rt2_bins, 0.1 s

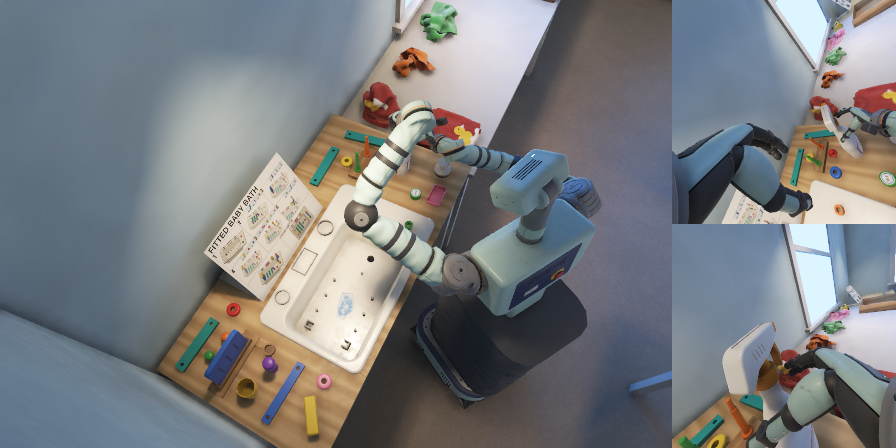R 612 -3 271, 59 65 -47, 74 -68 -1, 81, tips 13 -10 103, 18 91 104, 4 89 106. L 475 134 515, -1 1 -100, -99 11 1, 56, tips 13 -5 104, 18 -73 105, 3 -74 105. Base. Camera -210 664 1597, 44 -18 -88, -51 -86 -8

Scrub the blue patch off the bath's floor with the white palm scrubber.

0 121 120 131 128 127 130 0 128 129 128 128 128 128 128 128 128 131 110 126 127 128 127 78 128 128 128 128 128 128 128 128 128 128 128 128
